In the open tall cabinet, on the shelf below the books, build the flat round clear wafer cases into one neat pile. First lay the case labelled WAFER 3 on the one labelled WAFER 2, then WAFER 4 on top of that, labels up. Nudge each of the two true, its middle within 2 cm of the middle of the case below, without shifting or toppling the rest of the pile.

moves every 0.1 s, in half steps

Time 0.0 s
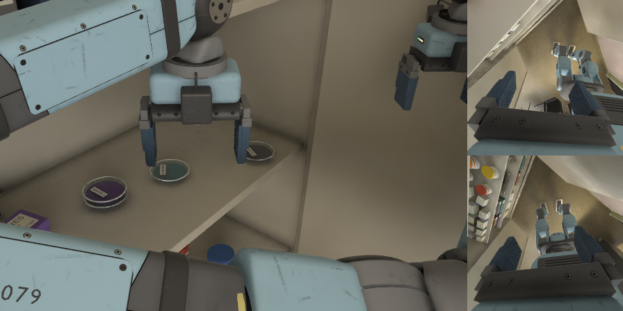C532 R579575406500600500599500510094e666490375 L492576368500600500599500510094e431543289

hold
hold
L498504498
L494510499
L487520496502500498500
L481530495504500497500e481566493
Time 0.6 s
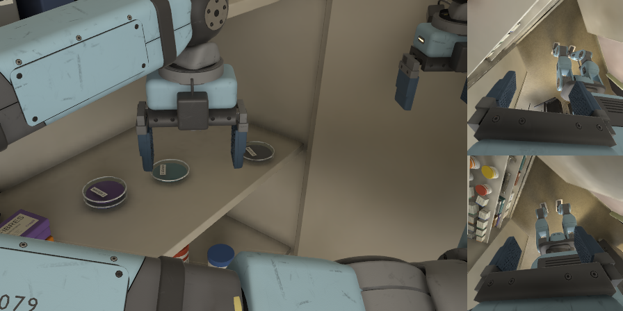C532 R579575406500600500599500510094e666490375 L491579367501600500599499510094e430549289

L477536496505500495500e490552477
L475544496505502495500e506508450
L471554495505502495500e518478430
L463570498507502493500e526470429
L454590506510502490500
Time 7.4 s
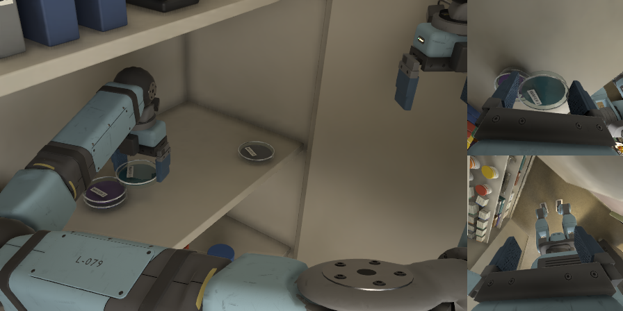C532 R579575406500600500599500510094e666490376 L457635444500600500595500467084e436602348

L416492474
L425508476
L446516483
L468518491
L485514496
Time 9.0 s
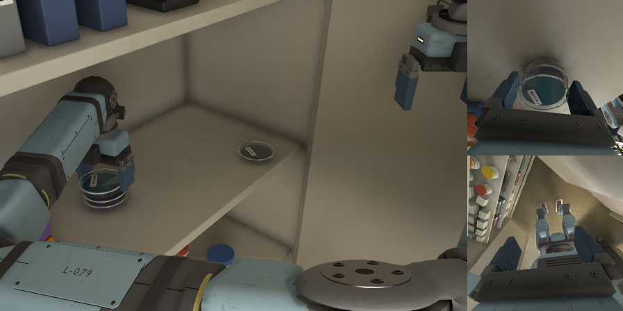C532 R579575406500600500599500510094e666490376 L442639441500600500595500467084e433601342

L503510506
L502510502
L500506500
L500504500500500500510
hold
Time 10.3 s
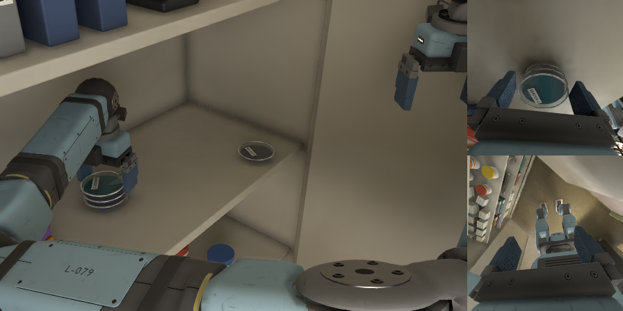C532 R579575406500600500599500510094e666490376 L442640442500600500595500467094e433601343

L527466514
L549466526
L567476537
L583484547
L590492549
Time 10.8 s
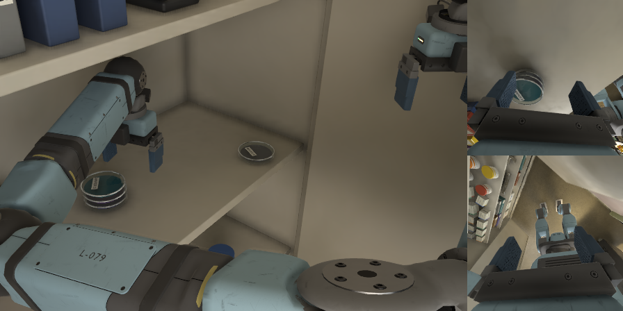C532 R579575406500600500599500510094e666490376 L454632449500600500595500467094e438601353

L592496549
L592498549e543506564
L592502551e548504565
L592504551e552504564
L592506549
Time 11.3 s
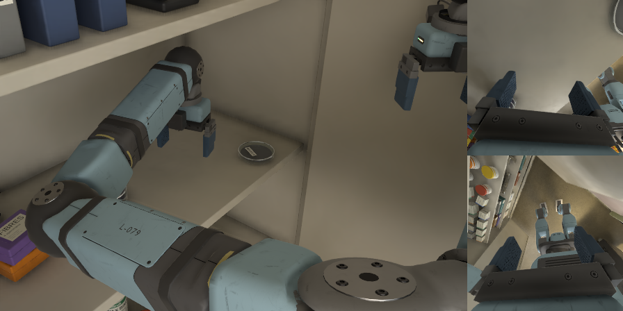C532 R579575406500600500599500510094e666490375 L482632465500600500595500468094e451603371

L592506549
L592510549
L590512549
L585514548
L576514542
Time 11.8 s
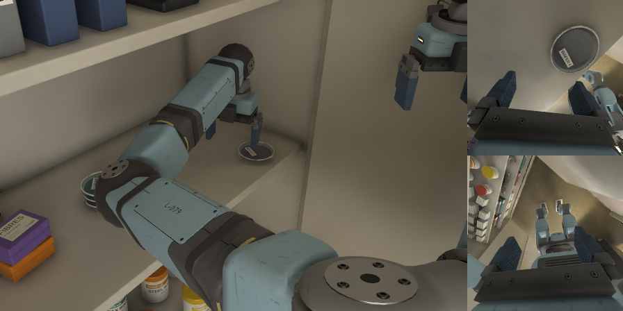C532 R579575406500600500599500510094e666490375 L505634477500600500595500467094e469605388

L565516534
L547514524
L529512515
L515508507
L507504503
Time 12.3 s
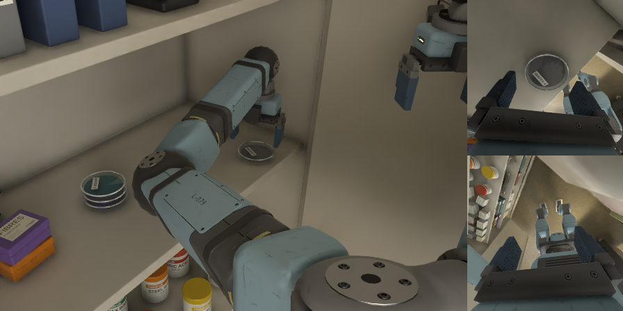C532 R579575406500600500599500510094e666490376 L519638485500600500595500467094e479606394

hold
hold
L500500500
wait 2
L500502500
L500508500
L500520500
L502530500e497506494
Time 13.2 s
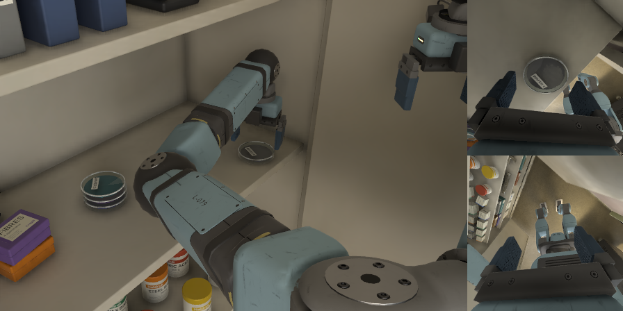C532 R579575406500600500599500510094e666490376 L519641485500600500595500467094e480607394

L502536500500502500500
L500532500
L500522500
L500510500
L500504500
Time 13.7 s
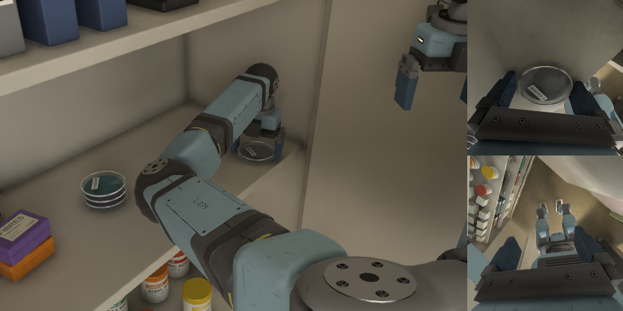C532 R579575406500600500599500510094e666490376 L519648485500600500594500467094e480609393

hold
L500500500500500500485
hold
hold
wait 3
L500498500
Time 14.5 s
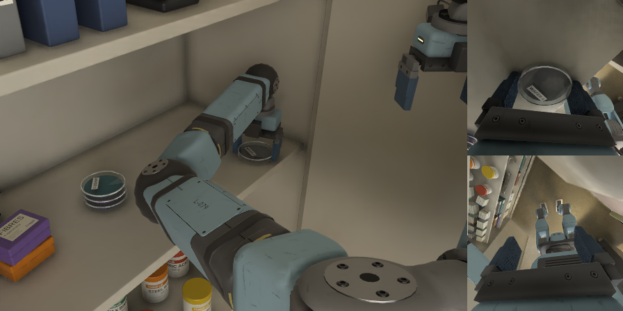C532 R579575406500600500599500510094e666490376 L519648485500600500594500467084e480609393

L500494500
L496484499
L489474494
L473464482
L453458474
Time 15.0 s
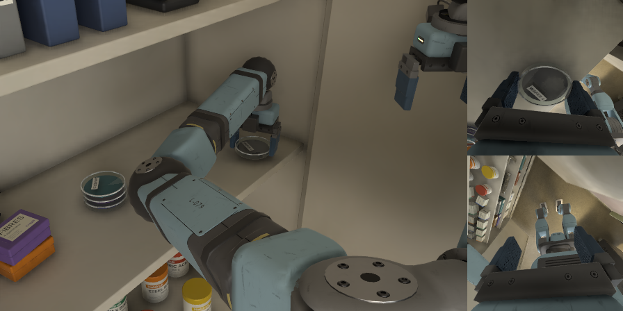C532 R579575406500600500599500510094e666490376 L516642483500600500594500467084e476607392

L433462463
L421468455
L414476450
L410480449e429490443
L410486449e433488441
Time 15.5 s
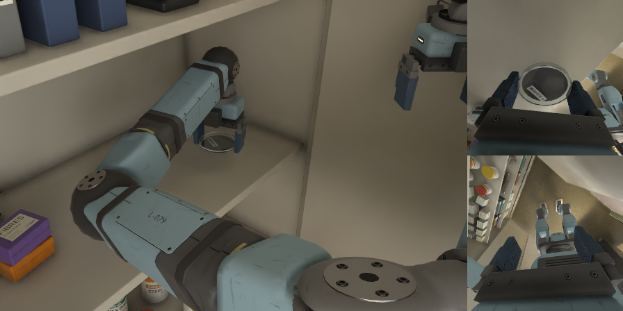C532 R579575406500600500599500510094e666490376 L495634471500600500594500467084e458605379

L410490449e439492438
L410494449e442492437
L408496449500498498500
L408498449
L410500449
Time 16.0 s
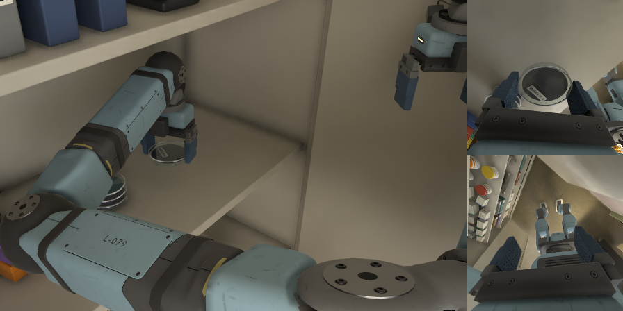C532 R579575406500600500599500510094e666490376 L472632457501600500595500467084e442603361

L412502448
L414506450
L423506456
L435508463
L451508474
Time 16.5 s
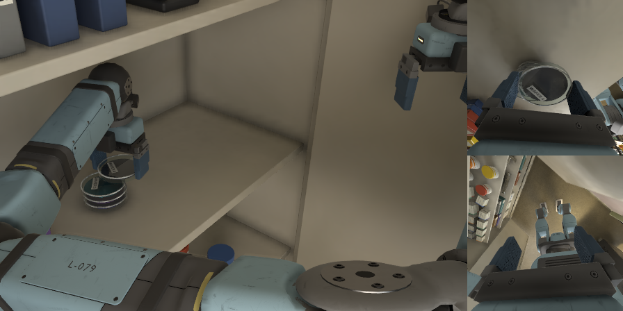C532 R579575406500600500599500510094e666490376 L449633444501600501594499467084e433600344

L469508483
L485504493
L493502497
L498500498
hold
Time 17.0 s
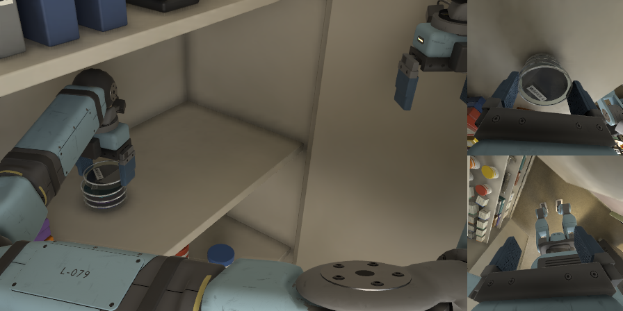C532 R579575406500600500599500510094e666490376 L443635440501600500595499467084e432600341

hold
L500504502
L500510502e500498500
L500512500e500498500
L500510500e500500500
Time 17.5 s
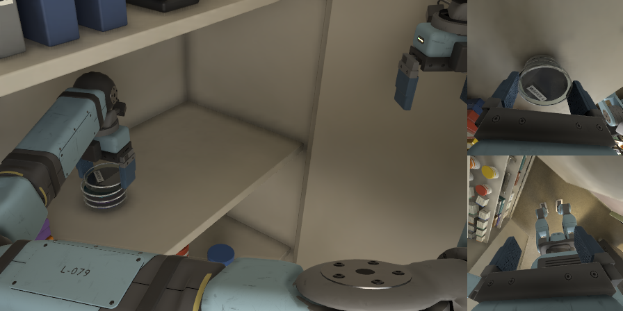C532 R579575406500600500599500510094e666490376 L443637440501600500595499467084e432599341

hold
L500504500500500500510
hold
hold
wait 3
L502498500
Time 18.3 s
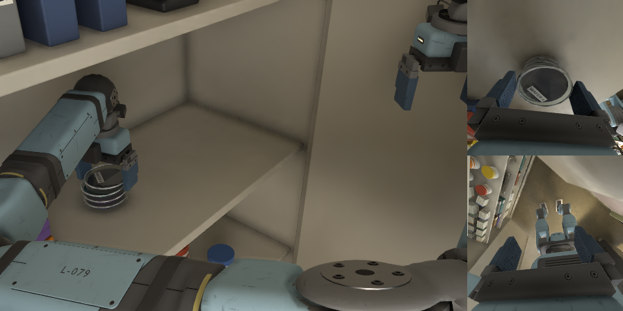C532 R579575406500600500599500510094e666490376 L443637440501600500595499467094e432600341

L502496500
L500488500
L501476496
L510462486
L518454473
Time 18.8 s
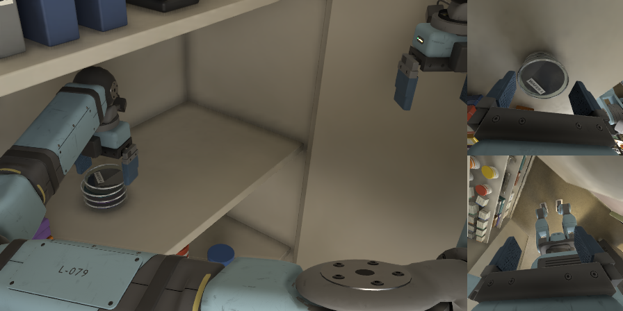C532 R579575406500600500599500510094e666490376 L444632439501600500594499467094e432598340

L527454455
L536456439
L543464430
L544472427
L541480434
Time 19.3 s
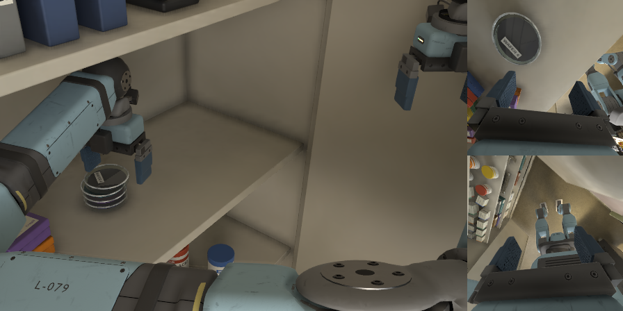C532 R579575406500600500599500510094e666490376 L454621423500600501595500467094e427593327

L535488445
L524492461
L514496475
L508498488
L503500495
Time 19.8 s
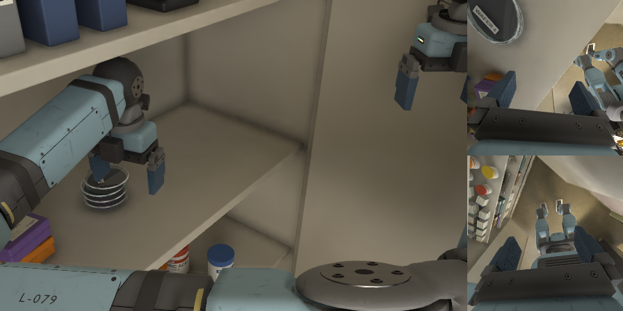C532 R579575406500600500599500510094e666490376 L460619413500600500595500467094e425590320

L502500498
hold
hold
hold
hold
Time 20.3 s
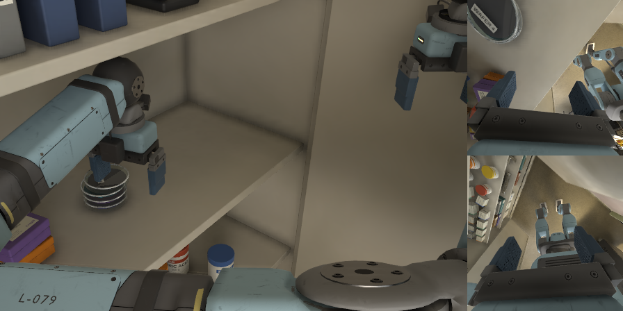C532 R579575406500600500599500510094e666490376 L460619413501600500595500467094e425590320

hold
hold
hold
hold
hold
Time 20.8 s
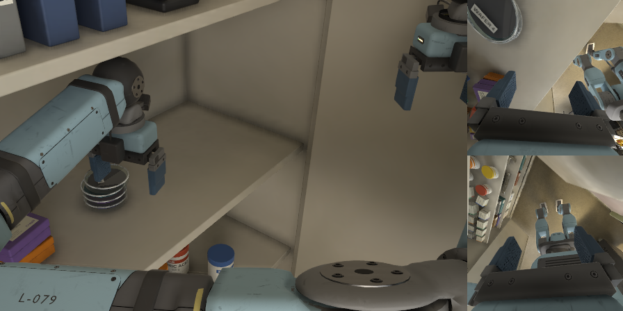C532 R579575406500600500599500510094e666490376 L460619413501600500595500467094e425590320

done
